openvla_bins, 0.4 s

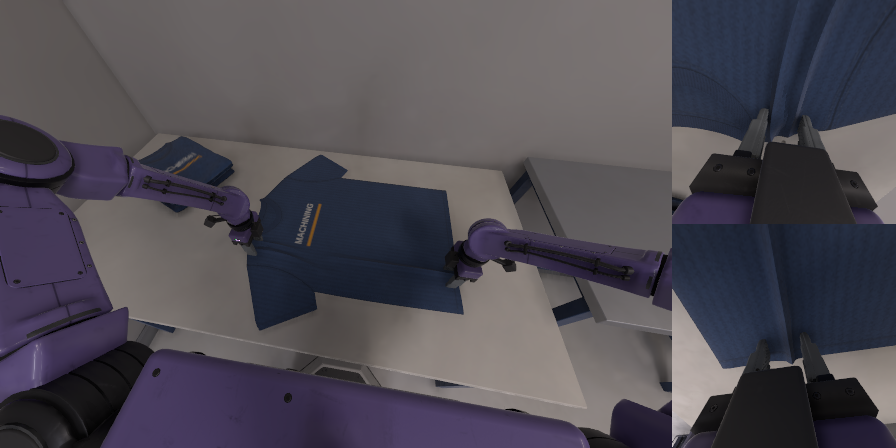R 341 154 688, 0 58 81, 16 -80 58, 45. L -262 68 750, 0 58 81, -16 80 -57, 45. Base. Head 9 54. Camera 1463, 0 -58 -81

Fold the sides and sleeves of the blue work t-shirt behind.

127 129 129 128 129 127 102 127 128 127 129 128 128 102 128 128 128 128 128
